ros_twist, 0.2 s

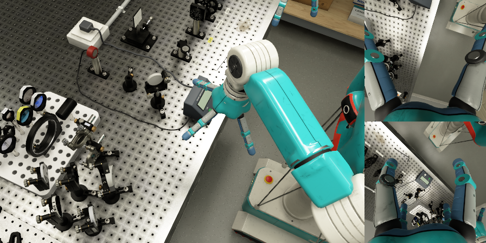R 419 -4 404, 0 0 -100, 0 100 0, 126, tips 0 -73 123, 72 0 123, 0 72 123, -72 0 123. L 445 299 290, 12 4 -99, -48 -87 -9, 126, tips 0 104 101, 104 0 100, 0 -104 100, -104 0 100. Camera 385 696 963, 18 -46 -87, -90 -43 4

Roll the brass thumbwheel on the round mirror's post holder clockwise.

right_twist: {linear: {x: 0.000, y: 0.000, z: 0.000}, angular: {x: 0.00, y: 0.00, z: 0.00}}
right_gripper: {position: 0.126}
right_thumb: {thumb_x: 0.000, thumb_y: 0.000, thumb_z: 0.000}
right_index: {index_x: 0.000, index_y: 0.000, index_z: 0.000}
right_middle: {middle_x: 0.000, middle_y: 0.000, middle_z: 0.000}
right_ring: {ring_x: 0.000, ring_y: 0.000, ring_z: 0.000}
left_twist: {linear: {x: 0.149, y: -0.076, z: -0.115}, angular: {x: 0.07, y: -0.14, z: -0.65}}
left_gripper: {position: 0.126}
left_thumb: {thumb_x: 0.000, thumb_y: 0.000, thumb_z: 0.000}
left_index: {index_x: 0.000, index_y: 0.000, index_z: 0.000}
left_middle: {middle_x: 0.000, middle_y: 0.000, middle_z: 0.000}
left_ring: {ring_x: 0.000, ring_y: 0.000, ring_z: 0.000}
